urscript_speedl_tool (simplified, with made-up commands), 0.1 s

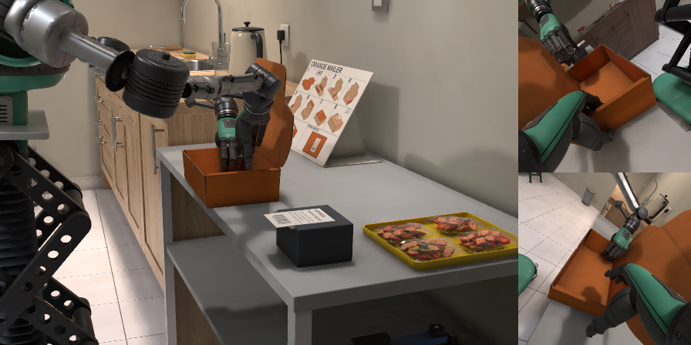R -34 365 1480, -3 100 4, -19 -4 98, 96, tips 15 -11 124, 21 103 125, 4 105 126, -12 103 122, -28 101 104. L -96 454 1719, -6 99 -11, -26 9 96, 27, tips 16 -30 123, 21 -71 125, 4 -73 125, -12 -75 121, -28 -71 109. Base. Camera 1249, 0 26 96, 100 0 0

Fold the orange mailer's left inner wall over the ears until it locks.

right: speedl(in_tool([0.110, 0.115, -0.002, 0.14, -0.20, 0.58]), a=5)
right: rq_move(0)
right: set_thumb([0.000, 0.000, 0.000])
right: set_index([0.000, 0.000, 0.000])
right: set_middle([0.000, 0.000, 0.000])
right: set_ring([0.000, 0.000, 0.000])
right: set_little([0.000, 0.000, 0.000])
left: speedl(in_tool([0.000, 0.000, 0.000, 0.00, 0.00, 0.00]), a=5)
left: rq_move(227)
left: set_thumb([0.001, -0.021, 0.000])
left: set_index([-0.009, 0.015, 0.000])
left: set_middle([0.000, 0.011, 0.001])
left: set_ring([0.000, 0.010, 0.000])
left: set_little([-0.001, 0.017, 0.000])
set_base([0.000, 0.000, 0.00])
